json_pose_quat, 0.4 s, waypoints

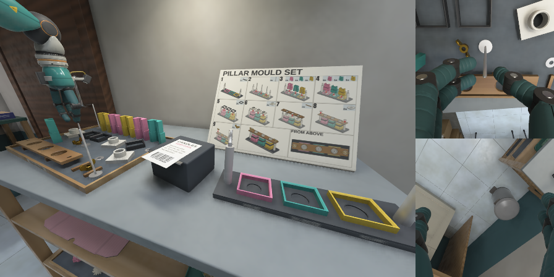R 331 -335 317, 0 0 -100, 42 91 0, 126, tips 0 -75 146, 12 74 147, -12 74 147. L 237 686 115, 0 1 -100, 21 -98 -1, 20, tips 0 19 146, 12 -18 147, -12 -18 147. Base. Head 40 22. Camera 179 60 219, 71 60 -37, 64 -76 0
{"right": {"position": [0.331, -0.335, 0.317], "rotation": [0.000, 0.216, 0.976, 0.000], "gripper": 0.126, "thumb": [0.000, -0.075, 0.146], "index": [0.012, 0.074, 0.147], "middle": [-0.012, 0.074, 0.147]}, "left": {"position": [0.237, 0.686, 0.115], "rotation": [0.007, -0.994, -0.106, -0.002], "gripper": 0.020, "thumb": [0.000, 0.019, 0.146], "index": [0.012, -0.018, 0.147], "middle": [-0.012, -0.018, 0.147]}, "base": [0.000, 0.000, 0.000], "head": [0.700, 0.382]}

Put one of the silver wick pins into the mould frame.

{"right": {"position": [0.332, -0.336, 0.316], "rotation": [0.000, 0.214, 0.977, 0.003]}, "left": {"rotation": [0.008, -0.995, -0.102, -0.002], "gripper": 0.009, "thumb": [0.000, 0.010, 0.143], "index": [0.012, -0.011, 0.145]}}
